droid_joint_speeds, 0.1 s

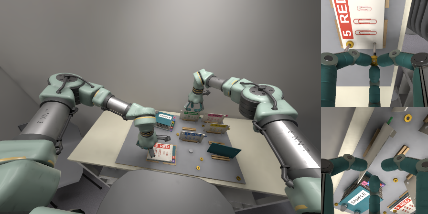R joints 93 10 -110 46 -103 90 8, 666 -123 131, 5 0 -100, -100 0 -5, 25, tips 0 -21 133, 18 10 133, -18 10 133. L joints 95 29 -113 127 -124 85 -76, 368 108 98, 0 0 -100, -87 -50 0, 11, tips 0 13 132, 12 -7 132, -12 -7 132. Torso joints 367. Base. Camera 110 13 629, 74 11 -67, 15 -99 0

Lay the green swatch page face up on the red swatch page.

[0.00, 0.00, 0.00, 0.00, 0.00, 0.00, 0.00, 0.82, 0.000, 0.000, 0.000, 0.000, 0.000, 0.000, 0.000, 0.000, 0.000, -0.04, -0.01, -0.03, -0.02, -0.05, -0.02, 0.02, 1.00, 0.000, 0.000, 0.000, 0.000, 0.000, 0.000, 0.000, 0.000, 0.000, 0.000, 0.000, 0.000, 0.00]
